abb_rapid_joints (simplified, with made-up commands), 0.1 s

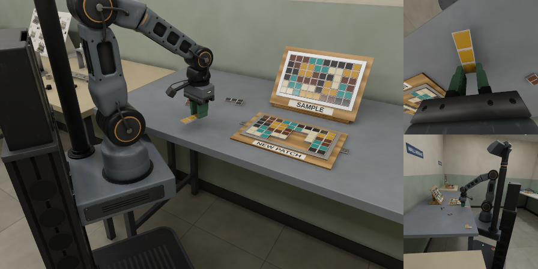R joints -8 -11 137 0 54 -8, 327 40 52, 0 1 -100, -28 96 0, 23. Torso joints 381. Base. Camera -66 -810 500, 37 79 -50, 90 -43 -1
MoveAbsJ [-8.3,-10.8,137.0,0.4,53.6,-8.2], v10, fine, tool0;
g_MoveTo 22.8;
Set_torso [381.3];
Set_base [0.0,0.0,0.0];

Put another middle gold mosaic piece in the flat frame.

MoveAbsJ [1.7,-5.2,130.2,-0.3,54.9,-2.7], v400, fine, tool0;
g_MoveTo 0.0;
Set_base [0.1,0.1,0.0];
